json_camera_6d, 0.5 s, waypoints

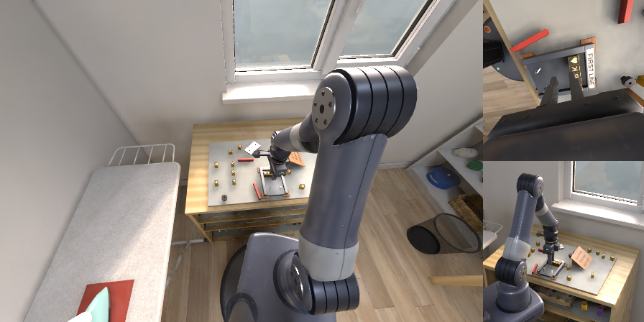R 140 61 757, 0 58 82, -17 -81 57, 23. Base. Head 15 55. Camera 724, 0 -57 -82
{"arm": {"position": [0.140, 0.061, 0.757], "rotation": [-0.985, 0.140, -0.101, -0.172, -0.806, 0.567], "gripper": 0.023}, "base": [0.000, 0.000, 0.000], "head": [0.260, 0.958]}

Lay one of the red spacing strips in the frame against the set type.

{"arm": {"position": [0.081, 0.105, 0.741], "rotation": [-0.956, 0.237, -0.170, -0.292, -0.783, 0.549], "gripper": 0.083}, "base": [0.000, 0.000, 0.000], "head": [0.260, 0.959]}
